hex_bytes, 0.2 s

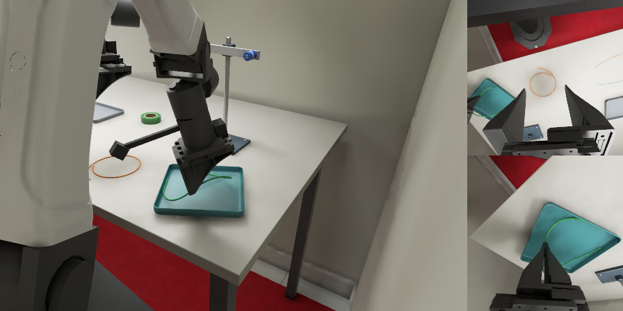R -65 330 499, 25 96 8, -32 1 95, 2. L -306 203 602, -5 100 -3, -78 -3 63, 75. Camera 373, 2 46 89, 100 -5 0

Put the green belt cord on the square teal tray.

8308518BF82C9288EDFFF800800800800800800000
